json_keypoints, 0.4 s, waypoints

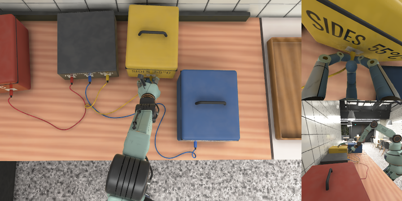R 664 148 47, 68 21 -70, 27 -96 -3, 13, tips 0 -12 138, 0 11 144, 18 -11 96. Base. Camera 377 38 1192, 17 6 -98, 41 -91 2
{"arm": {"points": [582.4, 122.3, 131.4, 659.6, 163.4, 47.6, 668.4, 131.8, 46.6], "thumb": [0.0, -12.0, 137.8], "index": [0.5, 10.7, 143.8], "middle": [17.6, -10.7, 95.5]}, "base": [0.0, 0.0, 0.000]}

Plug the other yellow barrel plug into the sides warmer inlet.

{"arm": {"points": [591.8, 116.2, 130.5, 669.8, 152.8, 46.4, 675.6, 133.7, 45.8], "thumb": [0.0, -3.0, 132.9], "index": [-0.5, -4.9, 139.4], "middle": [17.7, -10.7, 95.5]}, "base": [0.2, 0.1, 0.000]}
